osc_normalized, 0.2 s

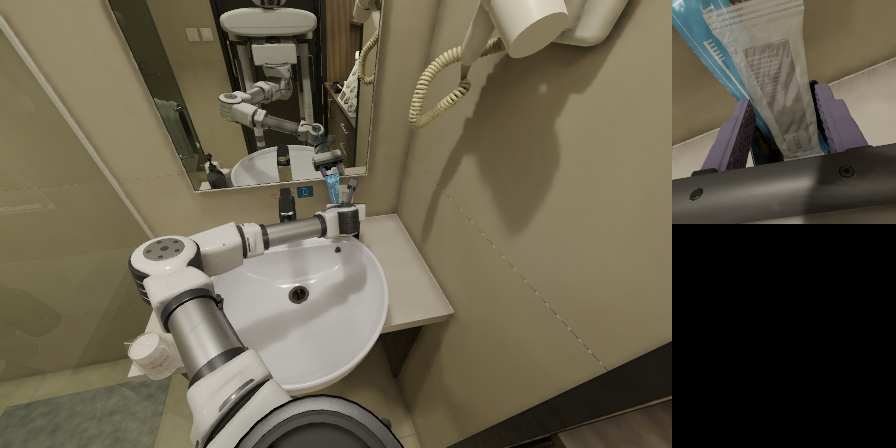R 884 -147 146, 85 -18 -49, -19 -98 3, 51. Base. Camera 253 -13 649, 74 -12 -67, -16 -99 0

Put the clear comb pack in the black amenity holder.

[0.000, 0.000, 0.000, 0.000, 0.000, 0.000, -0.17, 0.000, 0.000, 0.000]
